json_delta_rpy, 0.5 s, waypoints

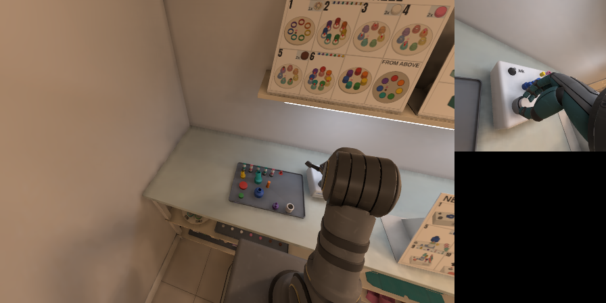R 510 -113 97, 0 1 -100, 77 -64 0, 18, tips 11 22 104, 20 52 105, 6 53 105. Base. Head 17 49. Camera 14 182 734, 63 19 -75, 29 -96 0

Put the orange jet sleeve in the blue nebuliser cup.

{"arm": {"position": {"x": -9.2, "y": 48.2, "z": 25.2}, "grip": 0.36, "thumb": {"thumb_x": 0.4, "thumb_y": -5.0, "thumb_z": -0.1}, "index": {"index_x": 0.0, "index_y": 7.2, "index_z": 0.0}, "middle": {"middle_x": -0.1, "middle_y": 7.2, "middle_z": -0.1}}, "base": {"forward": 0.0, "left": 0.2, "turn_left": 0.0}}
